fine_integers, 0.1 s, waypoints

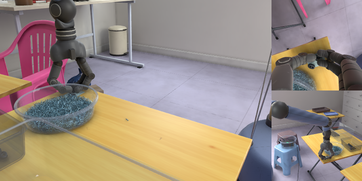R 698 -704 553, 0 0 -100, -92 38 0, 2, tips 0 -14 159, 15 10 159, -15 12 160. Camera 1176 -109 877, -75 -53 -40, -57 82 -1
69829,-70407,55287,-17406,26112,-28,190,0,-1353,15858,1517,984,15924,-1517,1191,15992

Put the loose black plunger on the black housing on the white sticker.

69623,-70574,55275,-16386,26767,-13,0,0,-1282,15806,1517,973,16004,-1517,994,15895
